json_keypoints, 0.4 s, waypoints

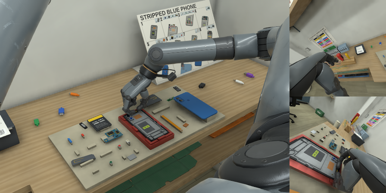R 529 -352 33, 1 -1 -100, 58 81 0, 3, tips 17 31 107, 25 58 109, 6 44 68, -13 41 60. L 516 194 447, 0 0 -100, -100 0 0, 96, tips 17 13 122, 29 -106 123, 6 -107 125, -18 -107 121. Base. Camera 125 413 662, 36 -76 -55, -90 -43 1
{"right": {"points": [527.8, -351.0, 153.4, 522.0, -361.1, 33.5, 535.2, -342.5, 33.4], "thumb": [17.0, 31.3, 107.5], "index": [24.9, 57.5, 108.8], "middle": [5.6, 43.8, 67.7], "ring": [-13.3, 41.2, 60.2]}, "left": {"points": [516.4, 194.2, 566.7, 458.4, 194.1, 446.7, 574.4, 194.1, 446.7], "thumb": [16.9, 12.6, 122.0], "index": [29.1, -106.0, 123.5], "middle": [5.6, -106.9, 124.6], "ring": [-18.0, -107.0, 121.0]}, "base": [0.0, 0.0, 0.000]}

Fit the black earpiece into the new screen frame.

{"right": {"points": [526.3, -350.9, 152.2, 521.1, -360.0, 32.3, 532.7, -343.8, 32.2], "thumb": [18.2, 33.7, 106.6], "index": [24.9, 55.7, 107.2], "middle": [5.6, 43.8, 67.6], "ring": [-13.2, 40.8, 60.4]}, "left": {"points": [516.8, 194.1, 566.6, 458.8, 194.0, 446.6, 574.8, 194.0, 446.6]}}
